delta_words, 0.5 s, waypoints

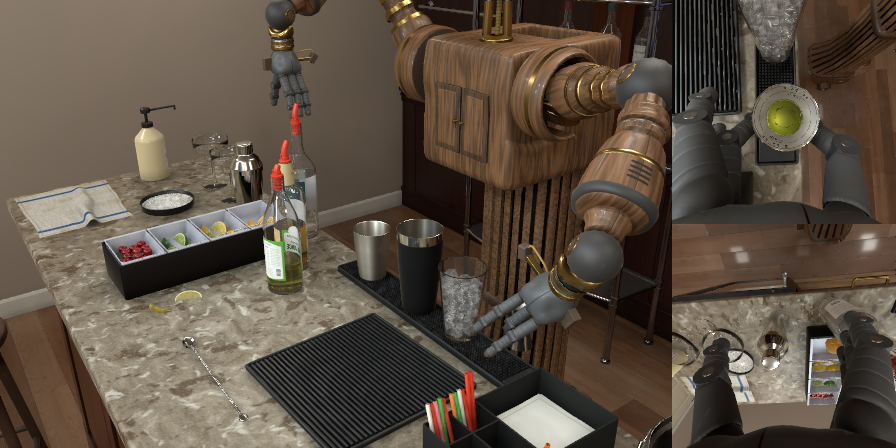R -149 462 1812, 0 100 0, 53 0 -85, 126, tips 0 -75 145, 23 74 147, 0 74 147, -23 74 147. L 293 656 1011, -26 82 51, 89 0 45, 18, tips 0 19 144, 23 -79 145, 0 -16 146, -23 -79 145. Camera 762, -2 41 91, 100 4 0

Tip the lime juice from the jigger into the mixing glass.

R right 0 tipaway 0 L left 38 up 83 away 27 cw 11 tipleft 1 close 15t500480492i500501500m500528486r500501500
